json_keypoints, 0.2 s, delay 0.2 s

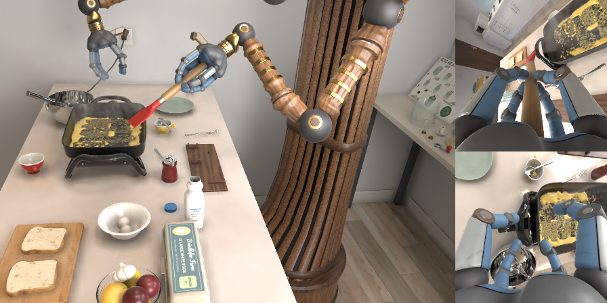R 631 -616 238, -10 38 -92, 98 19 -3, 74, tips 0 -47 179, 73 0 179, 0 46 179, -47 0 179. L 628 -138 346, 85 -12 -52, -19 -98 -9, 20, tips 0 21 178, 20 1 179, 0 -19 178, -19 0 178. Base. Camera 1450 920 844, -62 -61 -49, -73 68 8
{"right": {"points": [642.9, -662.1, 348.3, 584.9, -625.0, 239.4, 677.0, -607.3, 236.7], "thumb": [0.0, -47.0, 178.6], "index": [73.3, -0.4, 178.7], "middle": [0.2, 46.3, 179.1], "ring": [-46.5, 0.2, 179.0]}, "left": {"points": [526.2, -123.4, 407.7, 624.0, -157.3, 343.8, 631.8, -118.0, 347.4], "thumb": [0.0, 20.6, 178.0], "index": [20.5, 1.0, 179.0], "middle": [0.4, -19.3, 178.0], "ring": [-19.3, 0.2, 177.7]}, "base": [0.0, 0.0, 0.000]}

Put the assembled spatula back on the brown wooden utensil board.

{"right": {"points": [685.0, -535.7, 423.9, 618.3, -516.9, 315.3, 705.7, -484.2, 307.6], "index": [53.9, -0.4, 178.7], "middle": [0.2, 46.5, 179.0], "ring": [-46.4, 0.1, 179.1]}, "left": {"points": [518.4, -80.5, 370.9, 625.9, -94.4, 317.9, 627.2, -69.2, 319.9], "thumb": [-2.0, 2.4, 167.0], "index": [-9.5, 0.0, 160.0], "middle": [0.4, 7.0, 161.8], "ring": [7.7, 0.3, 160.7]}}
